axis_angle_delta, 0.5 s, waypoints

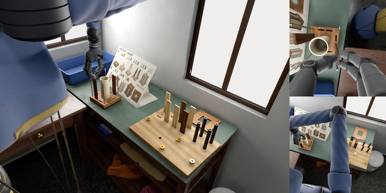R 623 207 972, -8 1 -100, -99 12 8, 0, tips 0 -11 176, 15 12 177, -15 12 177. Camera -178 -670 1611, 70 44 -56, 56 -83 5

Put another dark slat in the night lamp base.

position: 0.0 0.0 -0.8; gripper: 0.0; thumb: 0.0 1.7 -0.9; index: 0.0 -1.2 -0.5; middle: 0.0 -1.3 -0.6
